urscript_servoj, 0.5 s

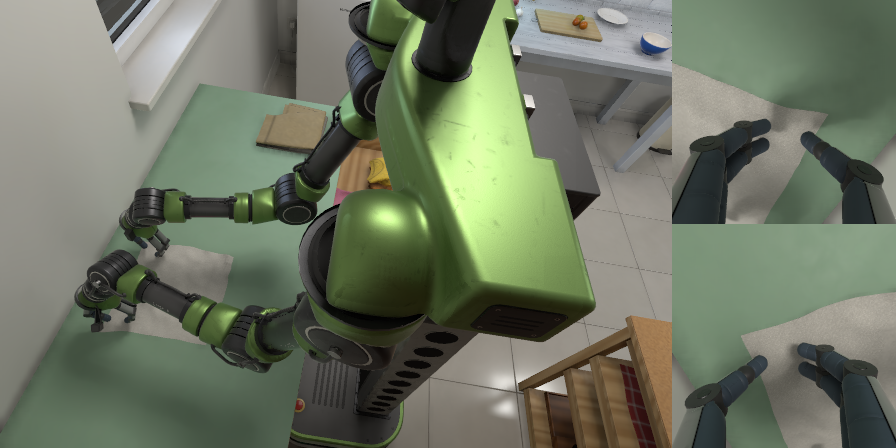R joints -14 18 77 -18 -59 -151, 630 -115 179, -1 0 -100, -98 19 1, 33, tips 0 -27 146, 12 23 147, -12 23 147. L joints -17 20 74 -23 -61 -141, 635 95 180, -2 -1 -100, 96 29 -2, 33, tips 0 27 146, 12 -22 146, -12 -23 147. Torso joints 657. Base. Camera 126 419 1190, 0 -58 -82, -99 -13 9
servoj([-0.2430, 0.3121, 1.3379, -0.3147, -1.0322, -2.6353]) # right
rq_move(189) # right
set_thumb([0.000, -0.027, 0.146]) # right
set_index([0.012, 0.023, 0.147]) # right
set_middle([-0.012, 0.023, 0.147]) # right
servoj([-0.2890, 0.3497, 1.2870, -0.4035, -1.0732, -2.4688]) # left
rq_move(189) # left
set_thumb([0.000, 0.027, 0.146]) # left
set_index([0.012, -0.022, 0.146]) # left
set_middle([-0.012, -0.023, 0.147]) # left
set_torso([0.657])
set_base([0.000, 0.000, 0.0000])

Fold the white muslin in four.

servoj([-0.2350, 0.1488, 1.6075, -0.2265, -1.1058, -2.7887]) # right
rq_move(193) # right
set_thumb([0.000, -0.025, 0.146]) # right
servoj([-0.2892, 0.1811, 1.5669, -0.2654, -1.1147, -2.7178]) # left
rq_move(194) # left
set_thumb([0.000, 0.025, 0.146]) # left
set_index([0.012, -0.023, 0.146]) # left
set_base([0.000, 0.000, 0.0004])
